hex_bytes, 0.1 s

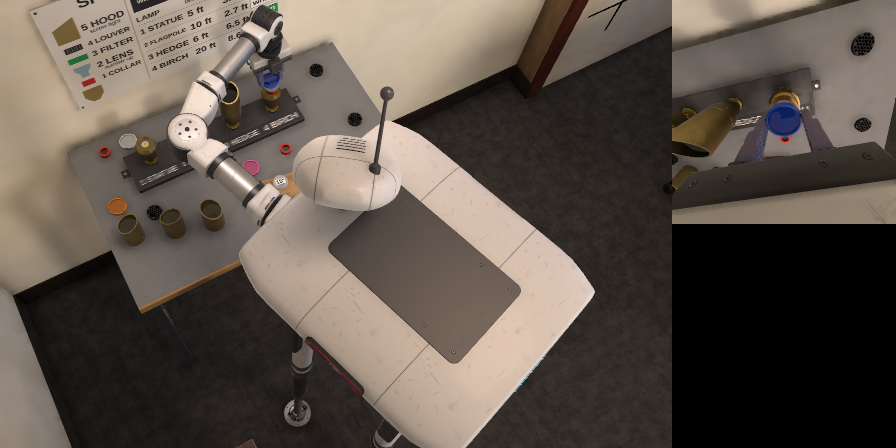R -107 1562 1136, 0 100 -1, 87 1 50, 47. Base. Camera 1719, 4 91 41, 100 -5 0

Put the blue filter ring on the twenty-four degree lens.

800801833800800800A16800800800
